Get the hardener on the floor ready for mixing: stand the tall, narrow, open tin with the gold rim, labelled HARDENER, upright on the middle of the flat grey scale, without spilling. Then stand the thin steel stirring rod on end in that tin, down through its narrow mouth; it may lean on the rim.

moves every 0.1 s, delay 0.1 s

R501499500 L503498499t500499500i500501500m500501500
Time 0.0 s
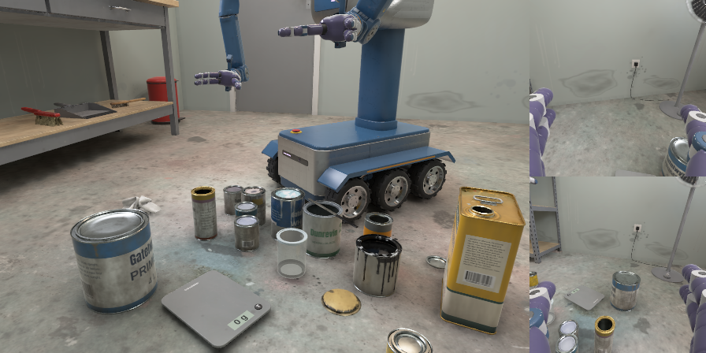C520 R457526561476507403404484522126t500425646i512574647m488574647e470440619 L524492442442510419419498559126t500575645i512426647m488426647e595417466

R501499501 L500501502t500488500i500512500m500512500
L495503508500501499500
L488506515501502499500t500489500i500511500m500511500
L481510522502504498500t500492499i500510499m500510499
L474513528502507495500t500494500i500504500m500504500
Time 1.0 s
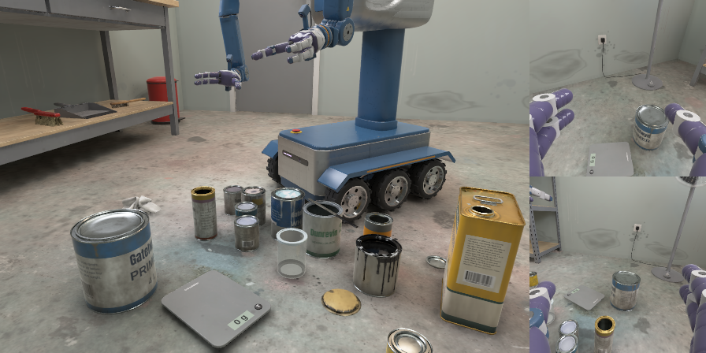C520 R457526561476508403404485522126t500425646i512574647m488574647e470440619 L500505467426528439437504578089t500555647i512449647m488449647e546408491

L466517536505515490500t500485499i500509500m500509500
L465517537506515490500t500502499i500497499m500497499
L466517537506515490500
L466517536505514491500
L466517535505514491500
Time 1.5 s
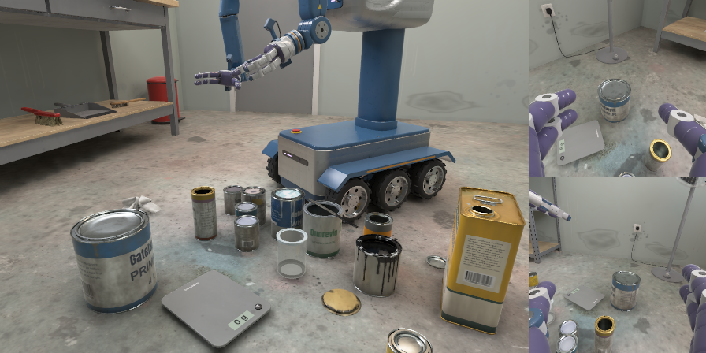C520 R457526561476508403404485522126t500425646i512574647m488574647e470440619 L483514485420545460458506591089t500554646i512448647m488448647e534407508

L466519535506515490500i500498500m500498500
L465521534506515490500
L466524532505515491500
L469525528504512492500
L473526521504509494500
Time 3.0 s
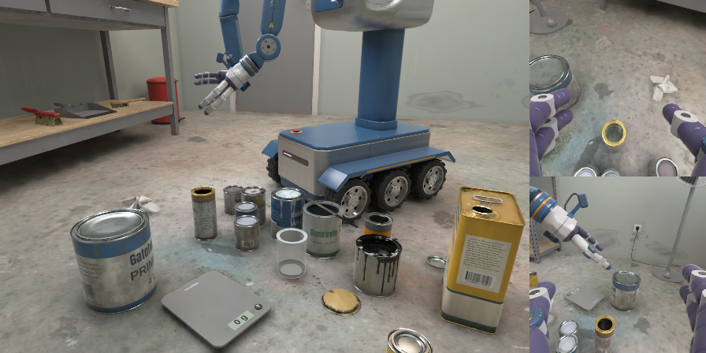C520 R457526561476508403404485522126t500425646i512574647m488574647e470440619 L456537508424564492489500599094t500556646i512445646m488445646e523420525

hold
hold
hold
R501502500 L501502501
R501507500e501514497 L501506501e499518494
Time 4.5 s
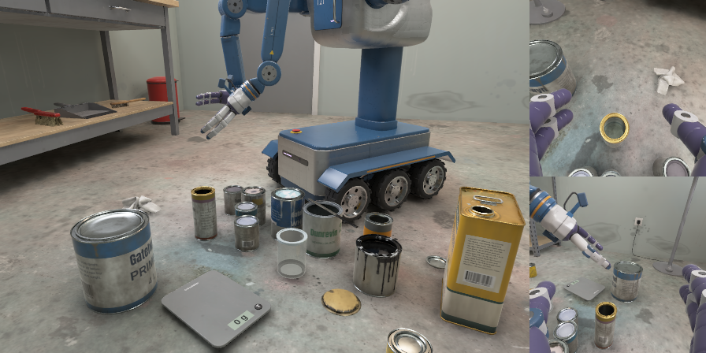C520 R457544561477507403404485522126t500425646i512574647m488574647e470458619 L456555508424564492489500599094t500556646i512445646m488445646e522437524

R501517501e501525498 L501518501e500529495
R501516501e501524498 L501516501e500528496
R501516501e501524498 L501516501e500527496
R501516500e501523498 L501515501e500527495
R501515500e501522498 L500514501e500526495
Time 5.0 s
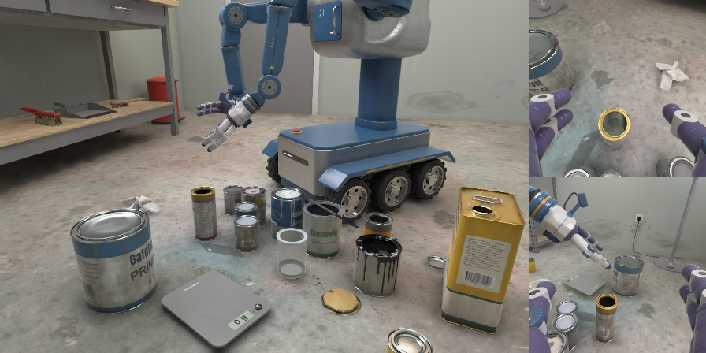C520 R457554561476507403404485522126t500425646i512574647m488574647e470467619 L456564508424564492489500599094t500556646i512445646m488445646e522447524

R501514500e501522498 L500514500e500525495
R501515501e501523499 L501516501e500527495
R501515501e501523499 L501516501e500527496
R500516501e501524499 L501515501e500527496
R500516500e501524498 L501515501e500527496
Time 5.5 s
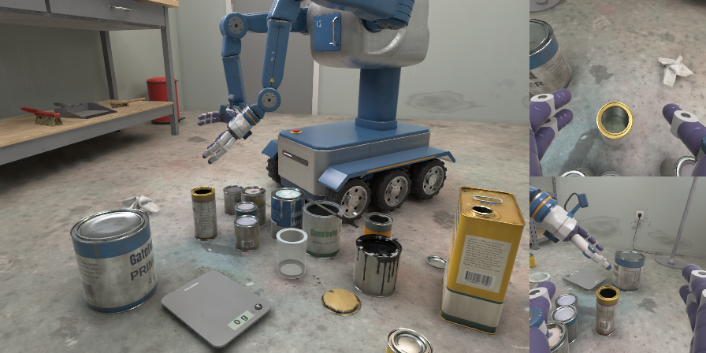C520 R457562561476507403404485522126t500425646i512574647m488574647e470476619 L456573508424564492489500599094t500556646i512445646m488445646e522456524

R501517500e501525498 L501517501e500528495
R501516500e501523498 L501516501e500527495
R501514501e501522499 L501514500e500525496
R501515501e501523499 L500515500e500527496
R500517500e501524498 L500517501e500528496
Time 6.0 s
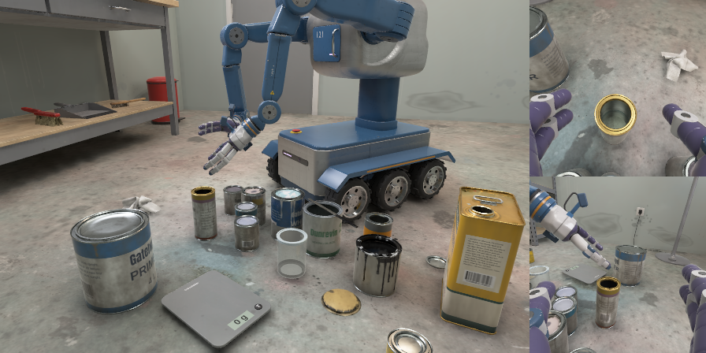C520 R457572561476508403404485522126t500425646i512574647m488574647e470486619 L456583508424564492489500599094t500556646i512445646m488445646e522467524

R500516500e501523498 L501516501e500526496
R501516500e501524498 L501516501e500527496
R501516501e501524499 L501515501e500526496
R501516500e501523499 L501515501e500526496
R500512500e500520499 L500512500e500523497
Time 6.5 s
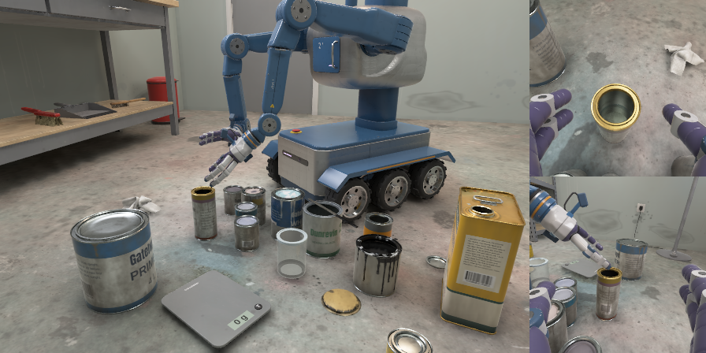C520 R457582561477508403404485522126t500425646i512574647m488574647e470496619 L456592508424564492489500599094t500556646i512445646m488445646e522475524

R501507500e500514499 L500507500e500518497
hold
hold
L501500501
hold
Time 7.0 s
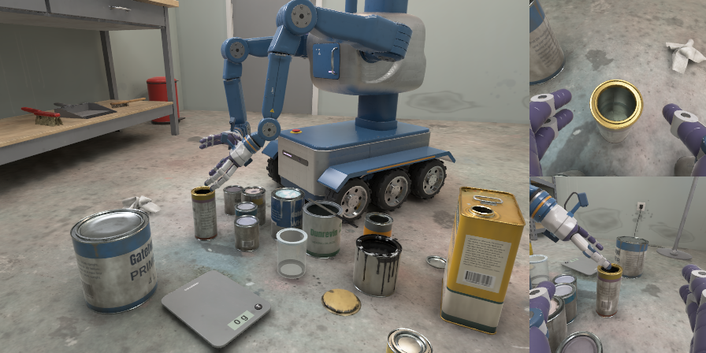C520 R457583561476508403404485522126t500425646i512574647m488574647e470497619 L456594508424564492489500599094t500556646i512445646m488445646e523477525

hold
L498505500t500498500i500501500m500501500
L495512500500501500500t500494500i500504500m500504500
L492520499t500497500i500503500m500503500
L490525499t500495500i500504500m500504500
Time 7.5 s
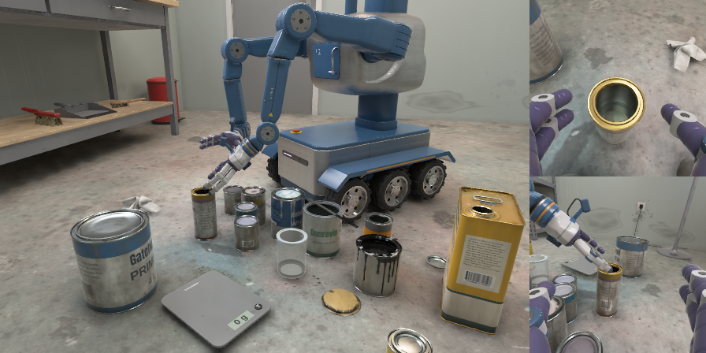C520 R457583561476508403404485522126t500425646i512574647m488574647e470498619 L454599508424565492490500600088t500552646i512447646m488447646e522483523

L490524500t500503500i500501500m500501500
R500499501 L492520500t500498500i500504500m500504500
L495514500t500502500i500499500m500499500
L497511500i500499500m500499500
L498505500
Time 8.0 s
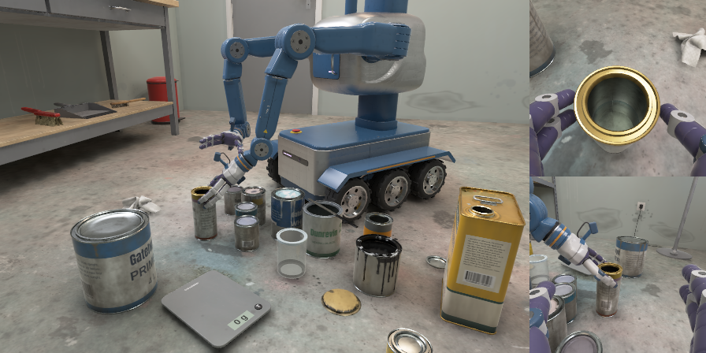C520 R457583561476508403404485522126t500425646i512574647m488574647e470497619 L450609507424565493490500600086t500552646i512449646m488449646e522493522

hold
hold
hold
Lt500495500i500505500m500505500
hold
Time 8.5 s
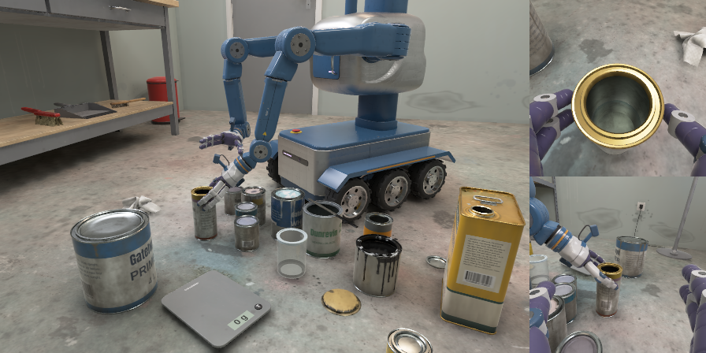C520 R457583561476508403404485522126t500425646i512574647m488574647e470497619 L449610507424565492490500600088t500553646i512448646m488448646e522495521

Li500505500m500505500
Lt500497500i500505500m500505500
Li500505500m500505500
Lt500503500i500505500m500505500
Li500505500m500505500
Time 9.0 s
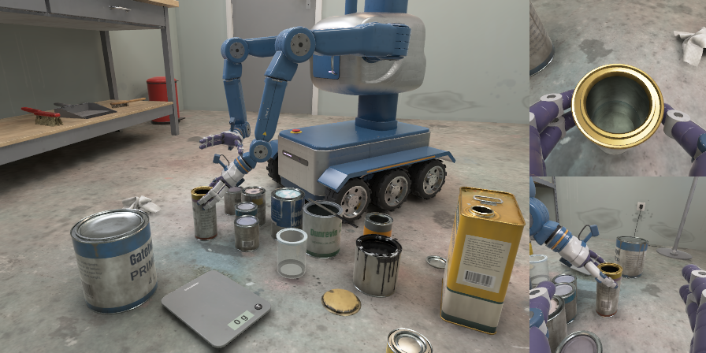C520 R457583561476508403404485522126t500425646i512574647m488574647e470497619 L449610507424565492490500600075t500548646i512456646m488456646e522495521

Li500505500m500501500
Li500501500
Lt500491500i500504500m500505500
Lt500481499i500511499m500512499
Lt500472496i500519497m500520497
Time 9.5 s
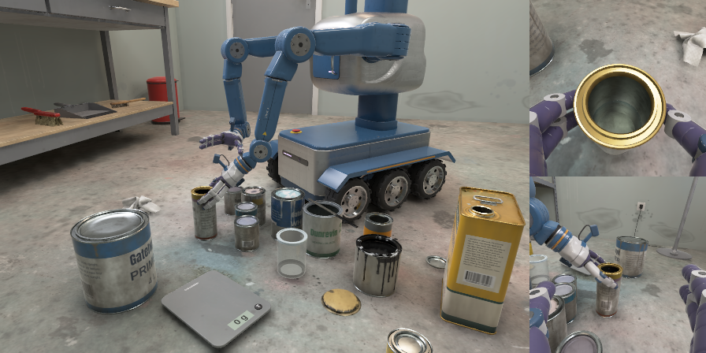C520 R457583561476508403404485522126t500425646i512574647m488574647e470497619 L449610507424564492490500600069t500545646i512460646m488459646e522495521

Lt500474495i500520497m500520497
Lt500472494i500524496m500524496
L501497501
L501492501
L500485501m500524496
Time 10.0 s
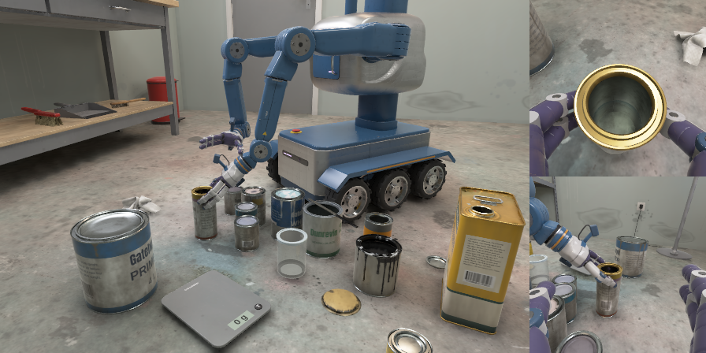C520 R457584561476508403404485522126t500425646i512574647m488574647e470498619 L449609507424565493490500600066t500543645i512461646m488460646e522494522

L500478500
L501477500
L501480500
L500486501
hold
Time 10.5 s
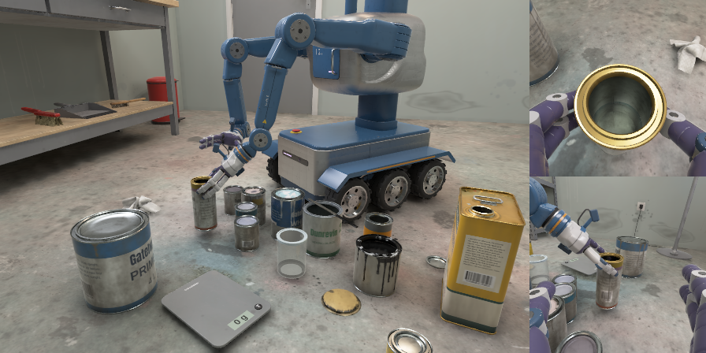C520 R457584561477508403404485522126t500425646i512574647m488574647e470498619 L449600507424564492490500599066t500543645i512461646m488460646e522486523

hold
hold
L501492500
L502486497
L502480490500499501500
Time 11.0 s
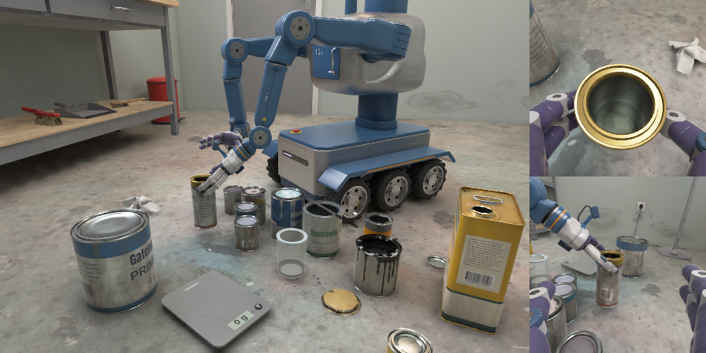C520 R457584561476508403404485522126t500425646i512574647m488574647e470497619 L449598507424564493490500600066t500543645i512461646m488460646e522483523

L504480481500497501500
L507485469500494500500
L509491459500491500500
L510496452500488500500
L510497449500487500500
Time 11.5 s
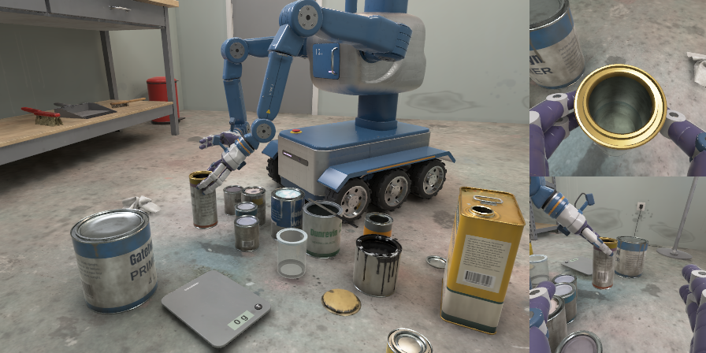C520 R457584561477508403404485522126t500425646i512574647m488574647e470498619 L452592491425564485480500598066t500543645i512461646m488460646e525479516

L511499448500487500500
L511499447499487500500
L511499447499486500500
L511499446499486500500
L511500447500486500500
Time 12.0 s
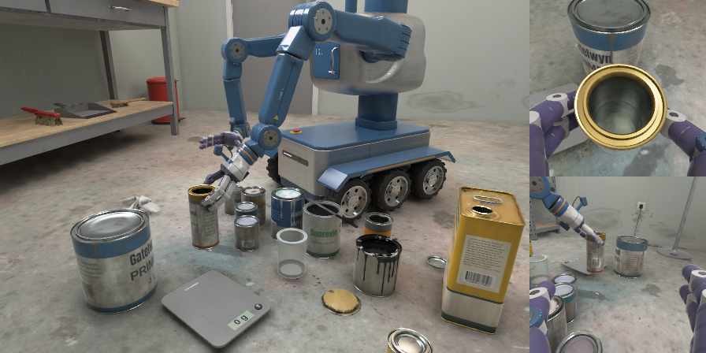C520 R457584561476508403404485522126t500425646i512574647m488574647e470497619 L458593459432564466455500589066t500543645i512461646m488460646e533483500

L511500448500486500500
L511500448499486500500
L510501447499487500500
L510503453500490500500
L509507460500492500500
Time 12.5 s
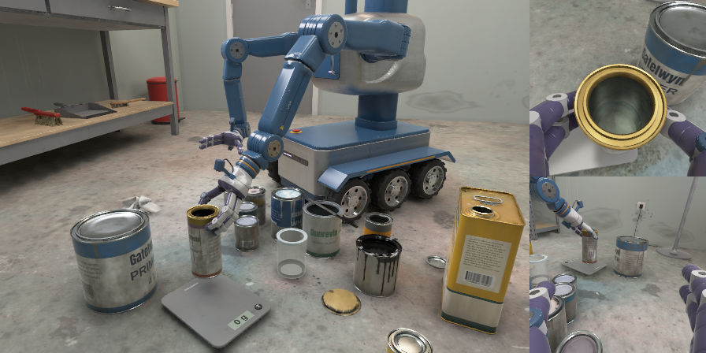C520 R457584561476508403404485522126t500425646i512574647m488574647e470497619 L463595434440565452437500578066t500543645i512461646m488460646e537490493

L507512472
L505515485
L504514494
L502510499
L501504501
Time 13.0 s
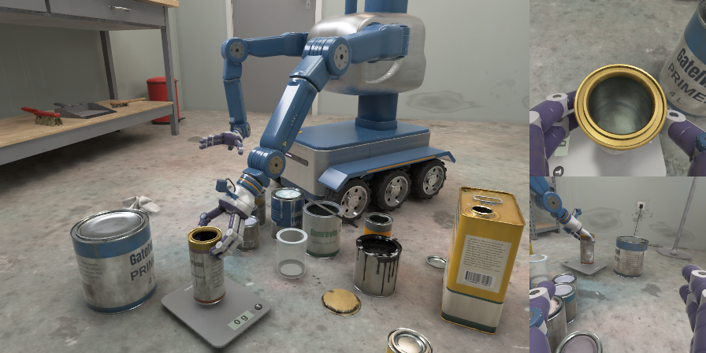C520 R457584561476508403404485522126t500425646i512574647m488574647e470497619 L465603422443565449433500574066t500543645i512461646m488460646e540504490

hold
hold
hold
hold
L502496502
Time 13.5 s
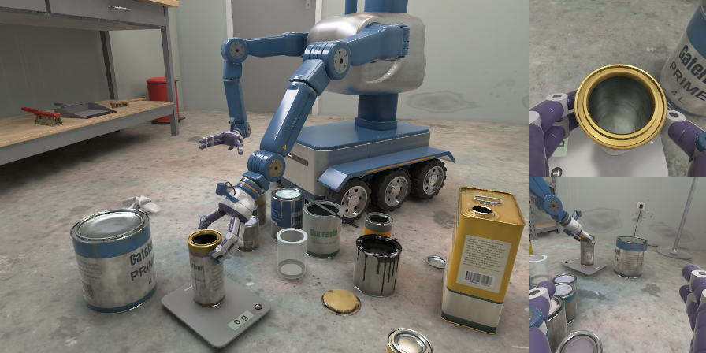C520 R457584561476508403404485522126t500425646i512574647m488574647e470498619 L465604422443565449433500574066t500543645i512461646m488460646e540505490

L502497502
L502500501
L502502501
L502502502
L502501502
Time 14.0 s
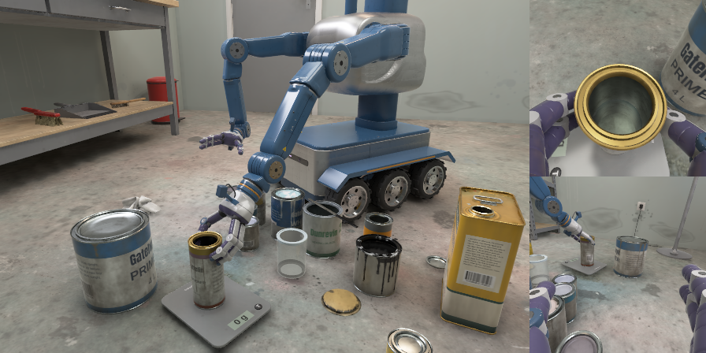C520 R457584561476508403404485522126t500425646i512574647m488574647e470498619 L465605422443565449433500574066t500543645i512461646m488460646e540507491

L502502502
L502497502
hold
hold
hold
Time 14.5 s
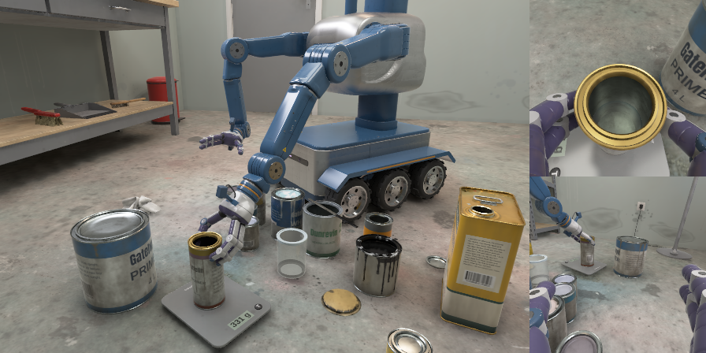C520 R457584561476508403404485522126t500425646i512574647m488574647e470498619 L465605423443565449433500574066t500543645i512461646m488460646e540507491

hold
hold
Lt500476497i500521498m500521498
Lt500485500i500511500m500514500
Lt500501504i500495504m500495504
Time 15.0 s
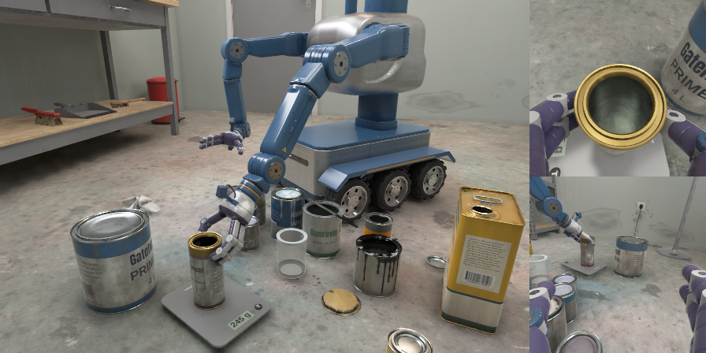C520 R457584561476508403404485522126t500425646i512574647m488574647e470498619 L465605423443565449433500574066t500544646i512461647m488460647e540507491

Lt500521503i500475502m500476502
Lt500527500i500468499m500469499
Lt500526497i500475497m500476497
Li500485497m500486497
Lt500507498i500493498m500493498
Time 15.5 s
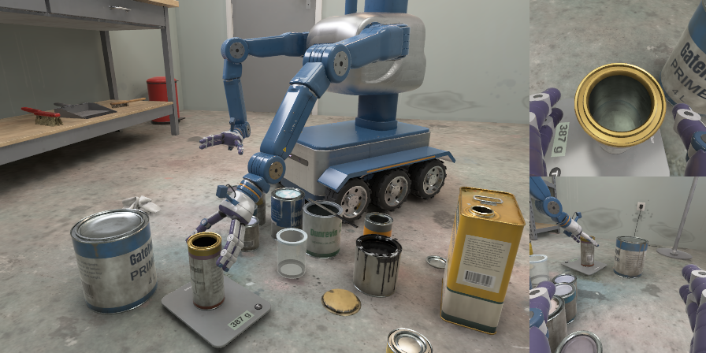C520 R457584561476508403404485522126t500425646i512574647m488574647e470498619 L465605423443565449433500574122t500570647i512431648m488432648e540507491

Lt500504499
Lt500504499
Lt500495500i500507500m500507500
L503494503t500488500i500512500m500512500
L505489504i500512500m500512500
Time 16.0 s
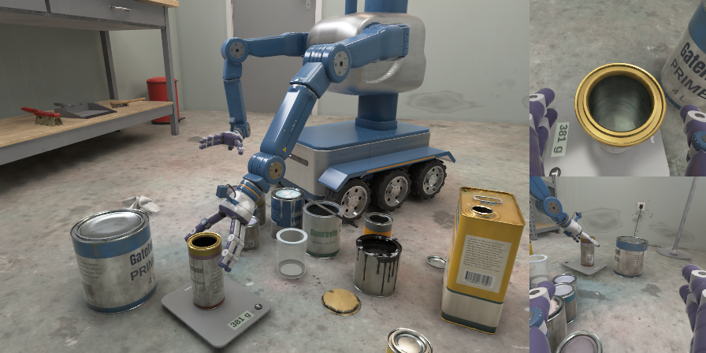C520 R457584561476508403404485522126t500425646i512574647m488574647e470498619 L465605423443565449433500574126t500573646i512430647m488430647e540507491

L507482506t500490499i500510499m500511499
L509478508t500493500i500511500m500511500
L510476509t500494500i500504500m500504500
L510478508t500494500i500505500m500505500
L507482506t500498500i500501500m500501500
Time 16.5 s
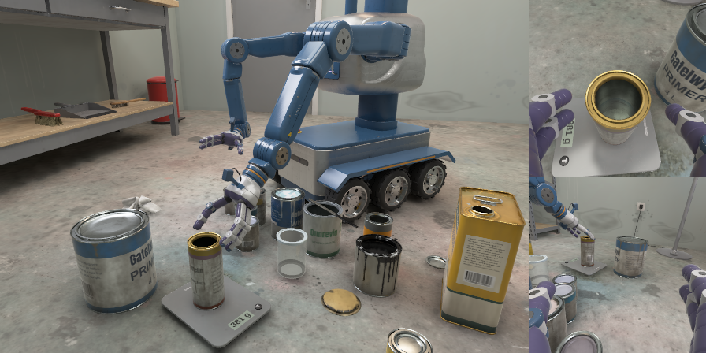C520 R457584561476507403404485522126t500425646i512574647m488574647e470498619 L469595427443564449433500574095t500557646i512445647m488445647e541491489

L505488504t500497501i500508500m500508500
L503494502t500498500i500502500m500501500
Lt500498500i500502500m500502500
Lt500488499i500508500m500507500
Lt500499499i500499500m500499500
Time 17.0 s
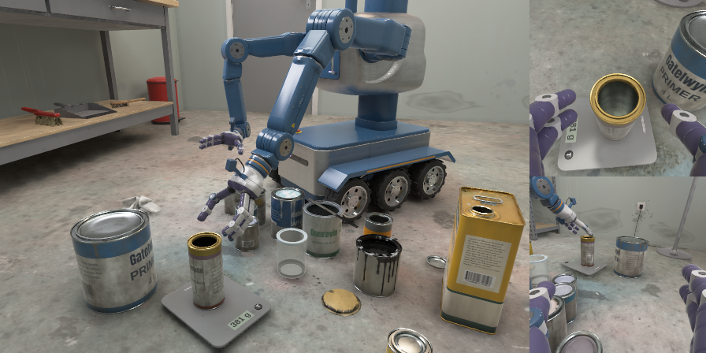C520 R457583561476508403404485522126t500425646i512574647m488574647e470498619 L470592427443565449433500574088t500554646i512449647m488449647e541487488

L503498501t500496500i500506500m500506500
L508498503500499500500t500492494i500512488m500512488
L515498506501498500500t500490494i500511490m500512490
L524498510503496500500t500491492i500513485m500513485
L531497512505492499500t500491490i500510491m500510491
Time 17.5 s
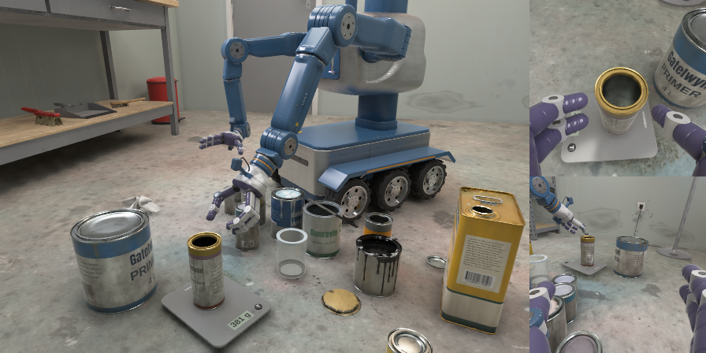C520 R457584561476508403404485522126t500425646i512574647m488574647e470498619 L474592429444565449432499573060t500542641i512464638m488464638e542485488

L533498513508489498500t500489489i500511494m500511494
L531498513510487498500t500491492i500510498m500510498
L531498513511485498500t500494496i500505500m500505500
L531498513511484498500t500496499i500505500m500505500
L531498513511485498500t500496500i500503500m500503500
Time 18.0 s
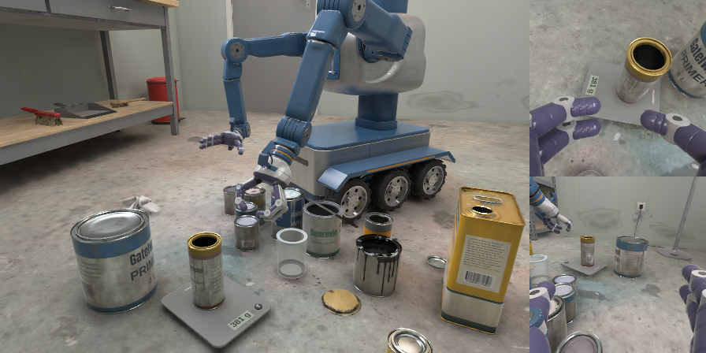C520 R457583561477507403404485522126t500425646i512574647m488574647e470498619 L491591436457575449417490555035t500529629i512477631m488477631e547474486

L531498512512485498500t500495500i500503500
L532498512512484497500t500495500i500500499m500500499
L532499512511485497500t500494499i500502499m500502499
L531499512511485498500t500499500m500501500
L532499513511484498500t500497498i500504499m500504499
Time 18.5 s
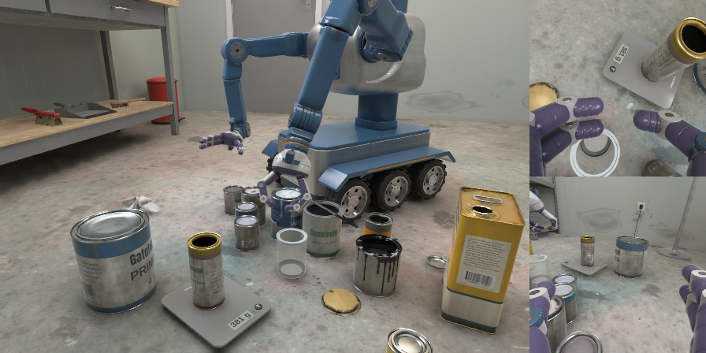C520 R457584561477507403404485522126t500425646i512574647m488574647e470498619 L507591443473586456405485528025t500522629i512480630m488480630e555466483

L532499513511485497500t500499500i500501500m500501500
L532499512511485497500t500496499i500502500m500503500
L532499512511485498500t500500501i500498501m500498501
L533500513511485498500
L534500513511485497500
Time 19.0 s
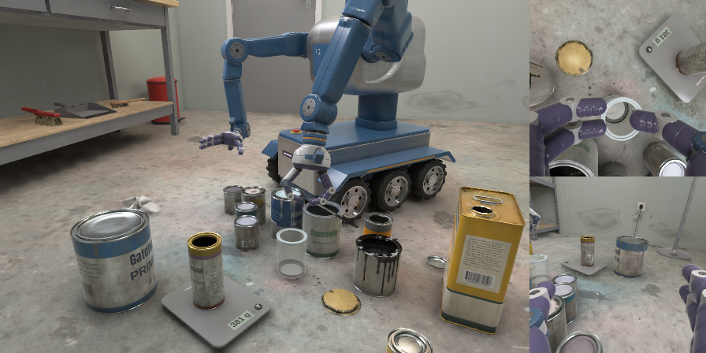C520 R457583561477507403404485522126t500425646i512574647m488574647e470498619 L525590450487595471401485495022t500520629i512481630m488481630e570462476

L533499513512485497500
L533499512511484497500
L533499512511485497500
L534499513511485497500
L535500513511485498500
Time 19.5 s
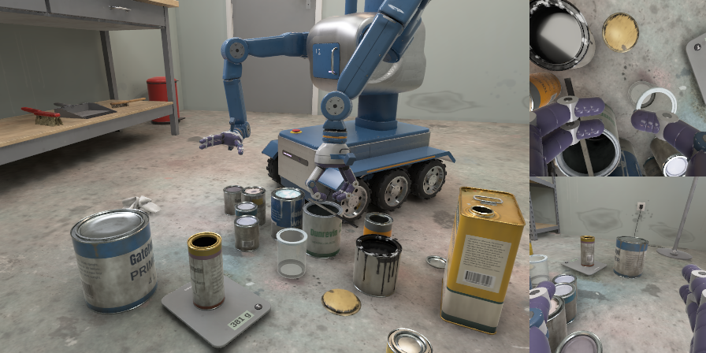C520 R457583561477507403404485522126t500425646i512574647m488574647e470498619 L542591457497599489406493465024t500521629i512480630m488480630e591465469

L535505513509488498500
L531510511507491498500
L522512508504494498500
L512512503
L506506501
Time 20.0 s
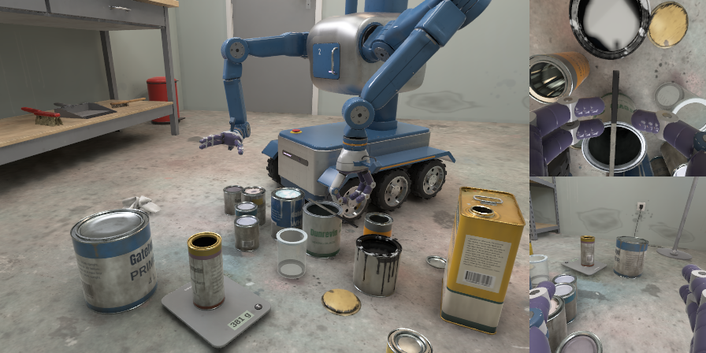C520 R457583561476508403404485522126t500425646i512574647m488574647e470498619 L553596461500600499412499452024t500521629i512480630m488480630e606475466

hold
hold
L504503500t500499500
L504510499t500497499i500502499m500502499
L504516499t500500501i500500501m500500501
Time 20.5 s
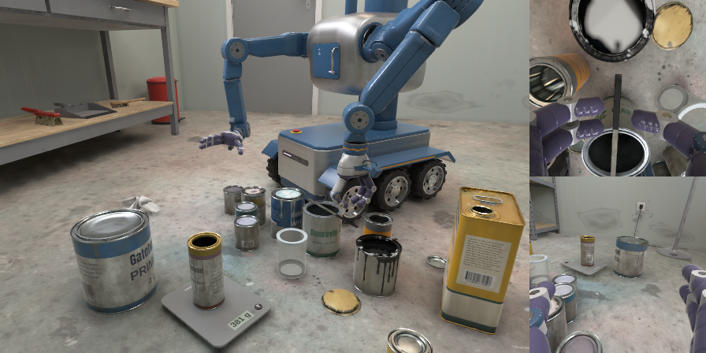C520 R457583561476508403404485522126t500425646i512574647m488574647e470498619 L553599461500600499412500452023t500520629i512480630m488480630e602474466

L504520499t500498500i500502500m500502500
L503520499t500497499i500503499m500503499
L503516500t500495498i500504498m500505498
L503511501t500501500i500501500m500501500
L502509502t500502501i500499501m500499501
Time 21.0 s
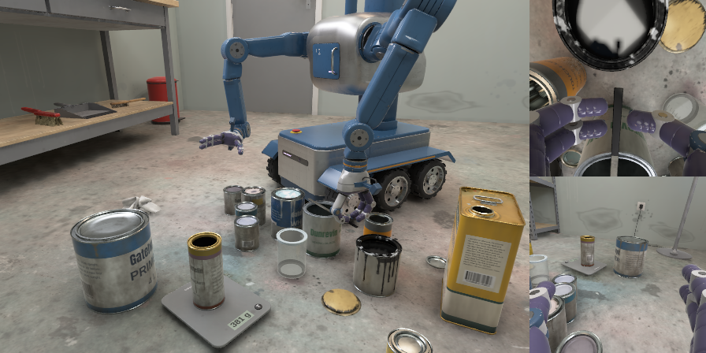C520 R457583561476508403404485522126t500425646i512574647m488574647e470497619 L554609460500600499412500452015t500516628i512484629m488484629e589477466

L502505502
Lt500501501
hold
hold
Lt500495500i500505500m500505500
hold
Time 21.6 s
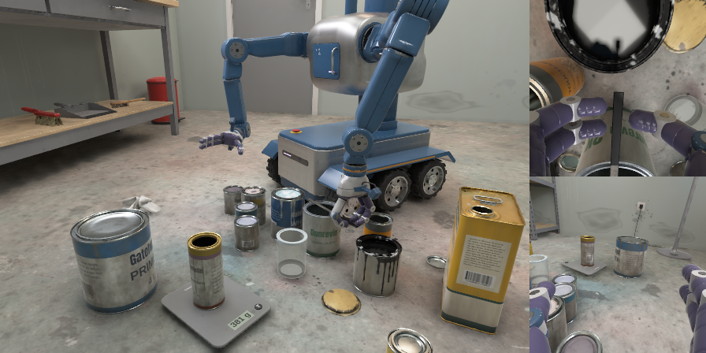C520 R457583561476508403404485522126t500425646i512574647m488574647e470498619 L554611460500600499412500452019t500518629i512483630m488483631e587477466

Lt500495500m500505500
Lt500497500i500505500m500505500
Lt500497500i500505500m500505500
Lt500497500i500505500m500505500
Lt500501500i500505500m500501500
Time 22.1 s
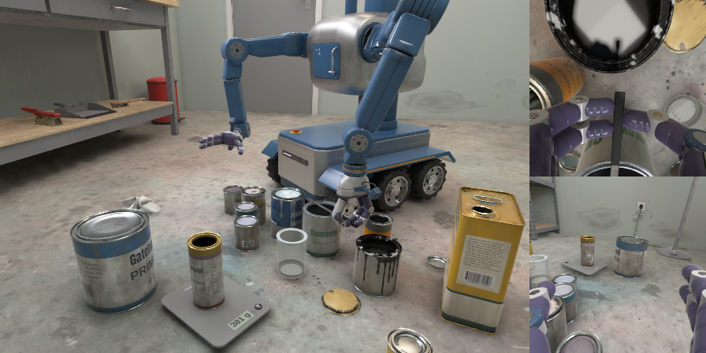C520 R457583561476508403404485522126t500425646i512574647m488574647e470498619 L554611460500600499412500452007t500513630i512489631m488489631e587477466

Lt500499499i500501499m500502499
Lt500494496i500504497m500505497
Lt500489493i500506495m500508495
Lt500489493i500507495m500508495
Lt500491495i500508497m500508496
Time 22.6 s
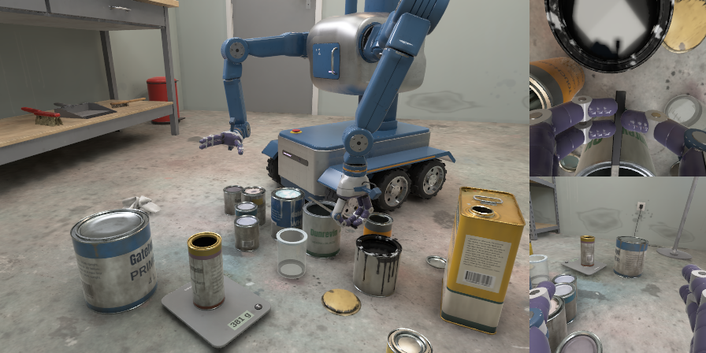C520 R457583561476508403404485522126t500425646i512574647m488574647e470498619 L554611460500600499412500452003t500511628i512491630m488491630e587477466

Lt500493497i500506498m500506498
Lt500496498i500504499m500503499
Lt500498499i500501499m500501500
L502496501
L502492501
